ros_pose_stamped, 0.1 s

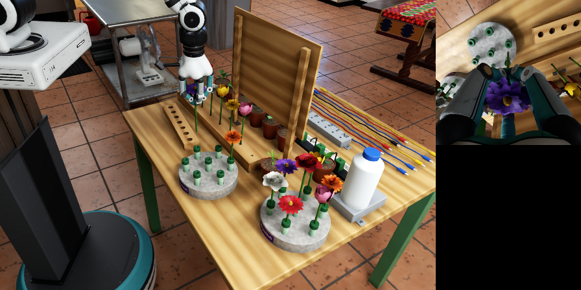R 534 44 1073, 0 0 -100, 69 72 0, 0, tips 0 -9 144, 7 -3 145, 4 6 145, -5 6 144, -8 -4 145. Base. Camera 669 -820 1578, -6 79 -61, 100 8 1
pose: {position: {x: 0.5343, y: 0.0440, z: 1.0730}, orientation: {x: -0.371, y: -0.929, z: 0.000, w: 0.001}}
gripper: {position: 0.0000}
thumb: {thumb_x: 0.0000, thumb_y: -0.0093, thumb_z: 0.1442}
index: {index_x: 0.0074, index_y: -0.0033, index_z: 0.1449}
middle: {middle_x: 0.0042, middle_y: 0.0059, middle_z: 0.1449}
ring: {ring_x: -0.0047, ring_y: 0.0058, ring_z: 0.1443}
little: {little_x: -0.0076, little_y: -0.0035, little_z: 0.1448}
base: {forward: 0.0000, left: 0.0000, turn_left: 0.000}

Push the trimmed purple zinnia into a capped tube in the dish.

pose: {position: {x: 0.5310, y: 0.0437, z: 1.0441}, orientation: {x: -0.371, y: -0.929, z: 0.000, w: 0.001}}
thumb: {thumb_x: 0.0000, thumb_y: -0.0002, thumb_z: 0.1383}
index: {index_x: -0.0136, index_y: 0.0017, index_z: 0.1299}
middle: {middle_x: -0.0053, middle_y: -0.0086, middle_z: 0.1329}
ring: {ring_x: 0.0043, ring_y: -0.0052, ring_z: 0.1353}
little: {little_x: 0.0134, little_y: 0.0015, little_z: 0.1298}
